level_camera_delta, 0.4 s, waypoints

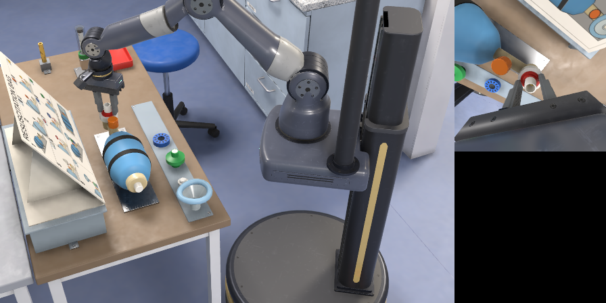R -363 1093 1474, 1 100 -1, -95 1 30, 37. Base. Camera 1214, 0 65 76, 100 1 0

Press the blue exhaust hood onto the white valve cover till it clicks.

R521442498500500500531 B500500500
